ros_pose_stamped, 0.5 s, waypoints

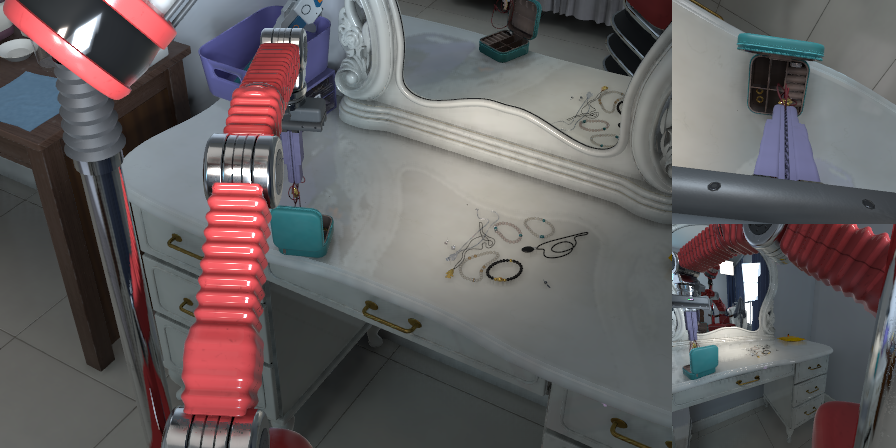R 244 705 944, 1 0 -100, -92 40 -1, 1. Camera 43 -837 2037, 14 77 -62, 98 -20 -4
pose: {position: {x: 0.2436, y: 0.7054, z: 0.9438}, orientation: {x: -0.547, y: 0.837, z: -0.004, w: 0.004}}
gripper: {position: 0.0011}

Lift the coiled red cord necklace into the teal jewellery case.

pose: {position: {x: 0.2386, y: 0.7072, z: 0.9438}, orientation: {x: -0.547, y: 0.837, z: -0.001, w: 0.002}}
gripper: {position: 0.0000}
